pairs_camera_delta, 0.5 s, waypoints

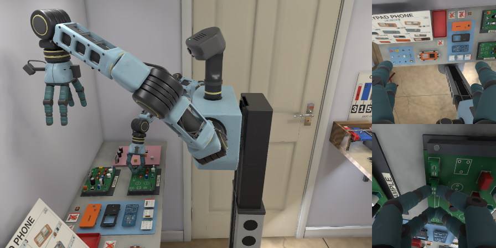R -251 226 1407, -13 99 5, 99 12 9, 4, tips 19 -10 131, 19 10 131, -19 7 131, -19 -5 131. L -317 -36 770, 1 91 41, 5 -41 91, 112, tips 19 66 131, 19 -66 131, -19 -66 131, -19 66 131. Base. Camera 813, 0 -91 -41

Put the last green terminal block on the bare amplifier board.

R: position x=+0 y=+1 z=+0 rotation rx=-0.1 ry=-0.1 rz=+0.2 grip=-4 thumb thumb_x=+0 thumb_y=+7 thumb_z=-3 index index_x=+0 index_y=-11 index_z=-5 middle middle_x=+0 middle_y=-10 middle_z=-5 ring ring_x=+0 ring_y=+11 ring_z=-6 | L: position x=+0 y=+0 z=+0 rotation rx=+0.0 ry=+0.0 rz=+0.1 | base forward=+0 left=+0 turn_left=+0.0
